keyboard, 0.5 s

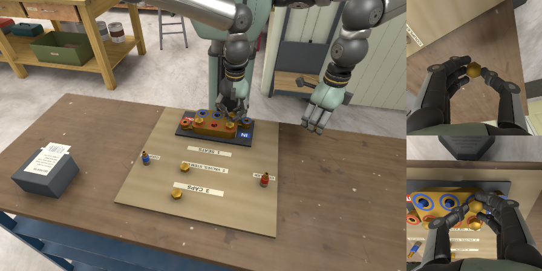R 89 543 645, 0 100 0, 99 0 -14, 22, tips 0 -18 144, 23 11 144, 0 22 147, -23 10 144. L 331 499 532, -4 100 -4, 68 6 73, 23, tips 0 20 145, 23 -15 145, 0 -21 147, -23 -16 145. Base. Camera 618, -1 71 70, 100 2 0

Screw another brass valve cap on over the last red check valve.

R> w1 e29 x15 middle 0 -2 0 ring 0 -1 0 L> x15
